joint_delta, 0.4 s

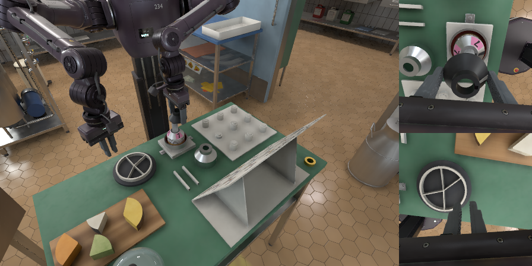R joints 114 45 -127 83 -71 18 104, 549 -323 1007, 1 0 -100, 39 -92 0, 13. L joints 105 -1 -111 81 -72 18 89, 475 -56 999, 0 1 -100, -99 -12 0, 71. Torso joints 788. Base. Camera 1103 -301 1505, -66 36 -67, 48 88 0

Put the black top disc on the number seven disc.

R500500500501500500501500 L480472502477502488530487 B500500500
